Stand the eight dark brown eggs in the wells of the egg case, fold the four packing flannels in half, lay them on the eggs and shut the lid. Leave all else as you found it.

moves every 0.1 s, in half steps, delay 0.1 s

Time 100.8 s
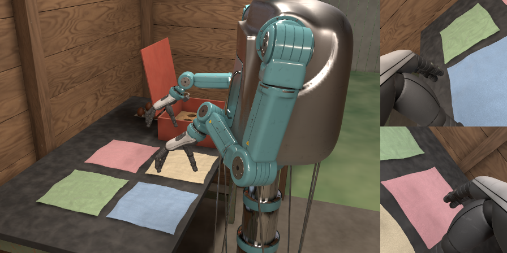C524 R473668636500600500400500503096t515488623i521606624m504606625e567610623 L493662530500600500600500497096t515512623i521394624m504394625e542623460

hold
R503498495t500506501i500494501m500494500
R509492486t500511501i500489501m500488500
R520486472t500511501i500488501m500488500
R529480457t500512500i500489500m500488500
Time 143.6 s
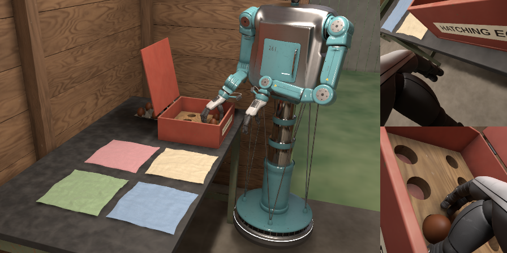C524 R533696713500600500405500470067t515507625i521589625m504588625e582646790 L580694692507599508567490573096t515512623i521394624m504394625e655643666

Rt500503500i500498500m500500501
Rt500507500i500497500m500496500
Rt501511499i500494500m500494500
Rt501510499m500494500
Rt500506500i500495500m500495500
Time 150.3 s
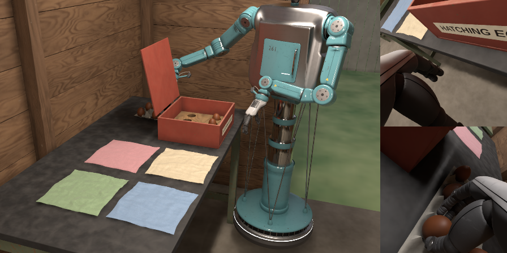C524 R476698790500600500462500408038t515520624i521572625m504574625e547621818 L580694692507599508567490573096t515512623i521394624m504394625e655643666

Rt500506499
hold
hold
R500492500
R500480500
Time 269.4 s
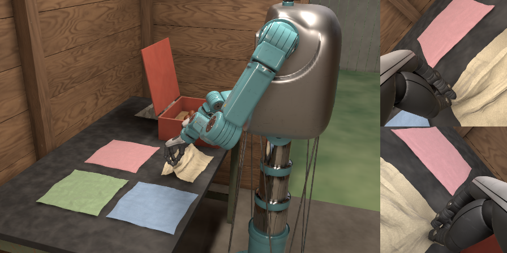C524 R503691643500600500402500522000t515532624i521545624m503547625e595633664 L488692596499600501593501462000t512454621i522451625m503449625e527623517

R491464502 L491462504
R491464502 L489460502
R491462502 L489460502
R491462504 L489460502
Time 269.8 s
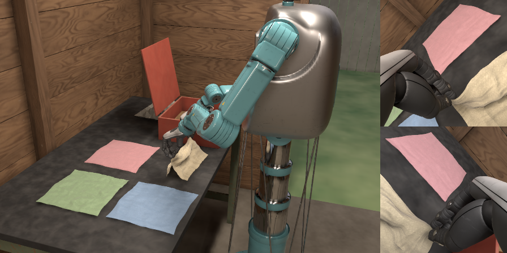C524 R501683644500600500402500522000t515532624i521545624m503547625e594633665 L486684596499600501593501462000t512454621i522451625m503449625e525621516

R491462504 L491460502498502498500
R491462504 L491460504e478484497
R489462502 L489462504
R489464502 L489462502
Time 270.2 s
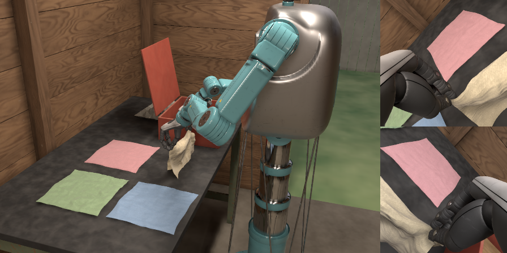C524 R499675645500600500402500522000t515532624i521545624m503547625e592633666 L484675597500600500592500461000t512454621i522451625m503449625e522619515

R491466502e484496509 L491464502
R493472503 L494472501
R496482501 L496482501
R498490500 L498490502
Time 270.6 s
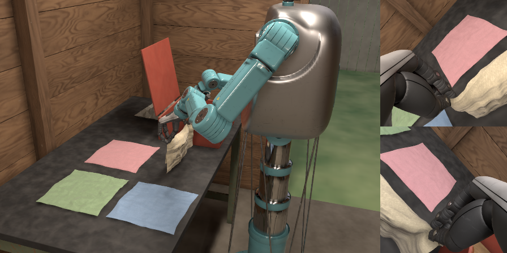C524 R498668645500600500402500522000t515532624i521545624m503547625e589632667 L483668597500600500592500461000t512454621i522451625m503449625e519616515

hold
hold
hold
hold
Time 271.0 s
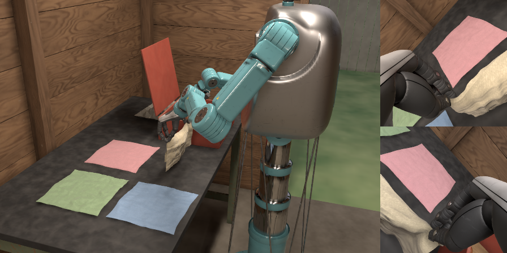C524 R498667645500600500402500522000t515532624i521545624m503547625e588632667 L483667598500600500592500461000t512454621i522451625m503449625e519616515

hold
hold
hold
hold
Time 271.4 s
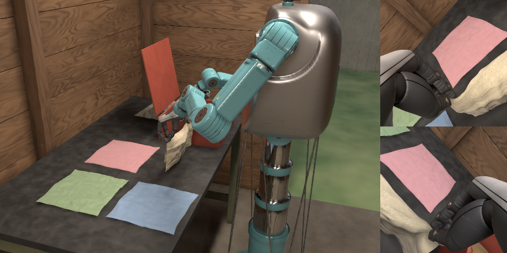C524 R498667645500600500402500522000t515532624i521545624m503547625e588632667 L482667598500600500592500461000t512454621i522451625m503449625e519616515

hold
hold
hold
hold
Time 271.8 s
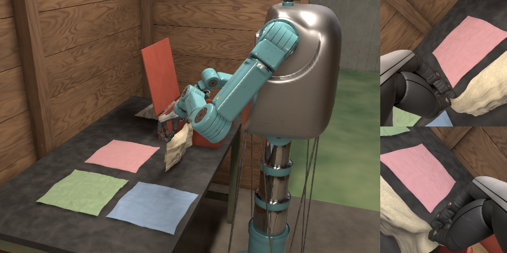C524 R498667645500600500402500522000t515532624i521545624m503547625e588632667 L483667598500600500592500461000t512454621i522451625m503449625e519616515

hold
hold
R498494502500500502500 L496494499
R495486503 L494486501502500502500
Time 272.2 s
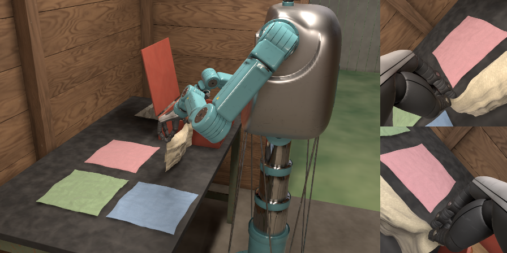C524 R498667645500600500402500522000t515532624i521545624m503547625e588632667 L482667598500600500592500461000t512454621i522451625m503449625e519616515

R491476504501500504500 L489476502503500505500
R487468505503500507500 L487466503503498507500
R482460507502500509500 L483460503502498509500
R482456507502500509500 L483456505502500509500
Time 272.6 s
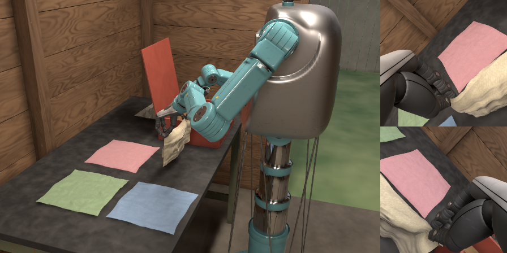C524 R495662646496600501402496521000t515532624i521545624m503547625e587631668 L480661598496600502592504462000t512454621i522451625m503449625e517615515

R482454507502500509500 L481456504502500509500
R482456507502500509500 L481456504505500507500e484484499
R482454507502500509500 L481456504505500507500e482484498
R482456507502500509500 L481454504502500509500e485486501
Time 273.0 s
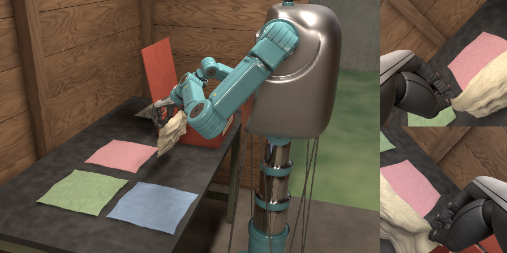C524 R491652648489599502403489521000t515532624i521545624m503548625e584631669 L476652599490599504592511462000t512454621i522451625m503449625e515613515

R482456507500500508500 L483456505502500509500e487488501
R482456507500500508500 L483456505504500509500
R484458507502500509500 L483458503503500507500
R485462505502500509500 L483462503503498507500
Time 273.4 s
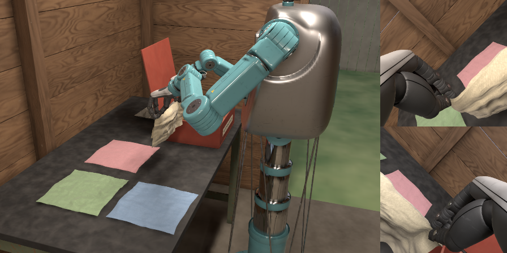C524 R487642649483599503404483521000t515532624i521545624m503548625e580629670 L472642600484598507591517462000t512454621i522451625m503449625e512610515

R489474504 L489472504503500507500
R493482505502502502500 L493482503
hold
L498498500
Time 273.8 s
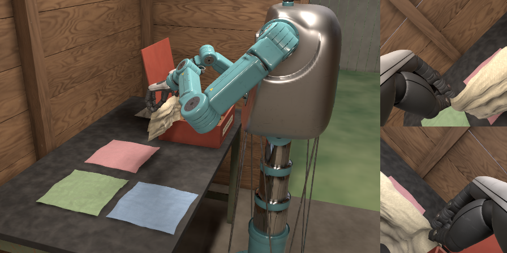C524 R485637650480598505405479522000t515532624i521545624m503548625e577629670 L469637601481598508590521462000t511454621i522451625m503449625e510608515

hold
R500500500
hold
hold
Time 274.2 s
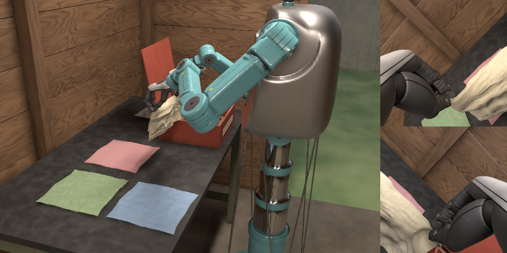C524 R485637650480598505405479522000t515532624i521545624m503548625e577628670 L469637601481598508590521462000t511454621i522451625m503449625e510608515

B500498500
B500491500
B500481499
B500470499
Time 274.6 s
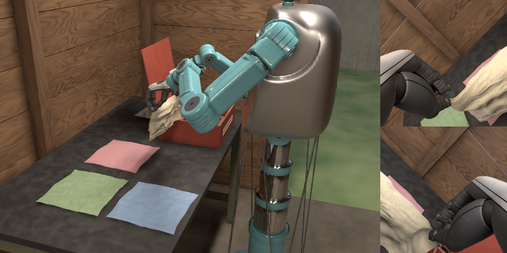C524 R485637652480598505405479522000t515532624i521545624m503548625e577628671 L470637602481598508590521462000t511454621i522451625m503449625e511608517

B500461499
B500453498
B500447498
B499441498
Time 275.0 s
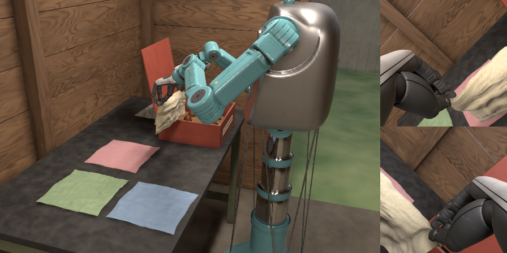C524 R491637671480598505405479522000t515532624i521545624m503548625e582628687 L475637621481598508590521462000t511454621i522451625m503449625e515608533

B499437498
B500435498
B500435498
B500435497
